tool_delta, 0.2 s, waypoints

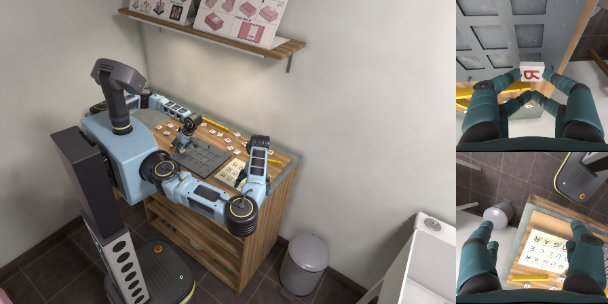R 142 804 758, 0 100 0, -96 0 27, 112, tips 19 -66 131, 19 66 131, -19 66 131, -19 -66 131. L -214 898 1112, -39 90 21, -60 -8 -79, 27, tips 19 21 130, 19 -22 131, -19 -5 125, -19 5 125. Base. Camera 967, 3 64 77, 100 -5 0

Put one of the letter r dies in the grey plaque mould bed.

R500500500500500500500t500500500i500500500m500500500r500500500 L505498515499500499486t500474488i500542476m500522485r500478485
